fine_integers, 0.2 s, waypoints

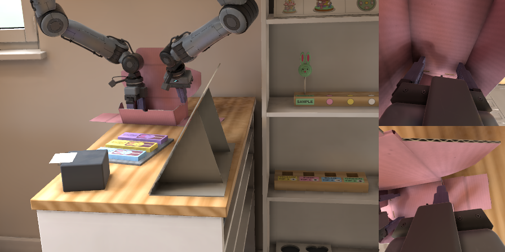R 431 -119 83, 48 -3 -88, -7 -100 0, 0. L 407 66 15, 0 0 -100, -100 7 0, 80. Base. Camera -1436 -648 534, 93 25 -28, 25 -97 -5
43097,-11857,8259,30294,-1008,7738,0,40668,6558,1465,21357,-22992,6,8034,0,0,0

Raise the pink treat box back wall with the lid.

43458,-11876,8258,30294,-1012,7739,500,40669,6559,1365,21355,-22984,4,8034,-3,1,0
